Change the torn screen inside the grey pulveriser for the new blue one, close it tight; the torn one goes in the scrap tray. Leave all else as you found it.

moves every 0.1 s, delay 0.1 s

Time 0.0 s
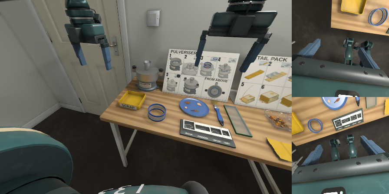C536 R556529328500600499593499463110e586488262 L453536346500600500593500463110e401494293

hold
B504501502
B513503506
B525505512
B537507517
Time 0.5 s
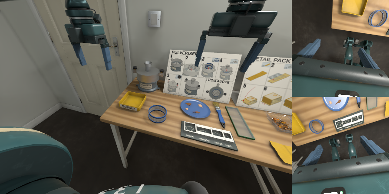C536 R556529328500600500593500463110e586488262 L453536346500600500593500463110e401494294

B548510521
B555512525
B559512527
B560513528
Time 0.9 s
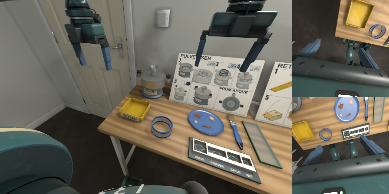C536 R556529328500600499593499463110e586488261 L453536346500600500593500463110e401494293

B559513528
B554512526
B548510522
B539508518
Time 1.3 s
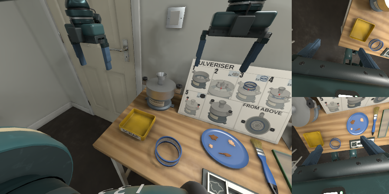C537 R556529328500600499593499463110e586488261 L453536346500600500593500463110e401494293

B528506513
B516503508
hold
hold
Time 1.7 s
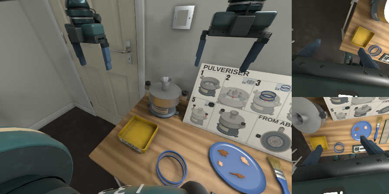C537 R556529328500600499593499463110e586488261 L453536346500600500593500463110e401494293

hold
hold
hold
hold
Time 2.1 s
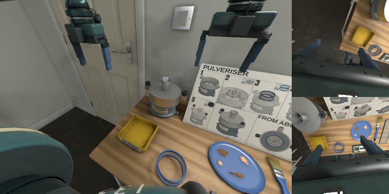C536 R556529328500600499593499463110e586488261 L453536346500600500593500463110e401494293

hold
R500497500e500497500 L500497500e500497500
R500491500e500491500 L500491500e500491500
R500483500e500484500 L500483500e500484500
R500477500e499480500 L500477500e501479500
